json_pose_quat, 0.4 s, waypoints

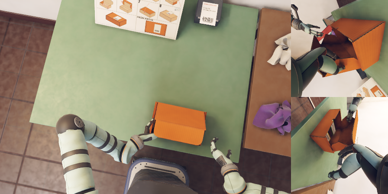R 356 -202 933, 64 -29 -71, 45 89 4, 59, tips 12 4 104, 18 75 105, 3 75 105. L 413 98 910, 95 -2 -31, 1 100 -1, 0, tips 13 -35 103, 17 -44 103, 3 -45 104. Base. Camera 282 111 2160, 18 4 -98, 19 -98 0
{"right": {"position": [0.356, -0.202, 0.933], "rotation": [0.373, 0.225, 0.898, -0.070], "gripper": 0.059, "thumb": [0.012, 0.004, 0.104], "index": [0.018, 0.075, 0.105], "middle": [0.003, 0.075, 0.105]}, "left": {"position": [0.413, 0.098, 0.910], "rotation": [0.589, 0.004, 0.808, -0.006], "gripper": 0.000, "thumb": [0.013, -0.035, 0.103], "index": [0.017, -0.044, 0.103], "middle": [0.003, -0.045, 0.104]}, "base": [0.000, 0.000, 0.000]}

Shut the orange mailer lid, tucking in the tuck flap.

{"right": {"position": [0.371, -0.209, 0.964], "rotation": [0.282, 0.327, 0.897, -0.090], "gripper": 0.060, "thumb": [0.012, 0.003, 0.104], "index": [0.018, 0.076, 0.105], "middle": [0.003, 0.076, 0.105]}, "left": {"position": [0.413, 0.098, 0.909], "rotation": [0.586, 0.005, 0.810, -0.006], "thumb": [0.017, -0.060, 0.089], "index": [0.016, -0.025, 0.092], "middle": [0.004, -0.039, 0.101]}}
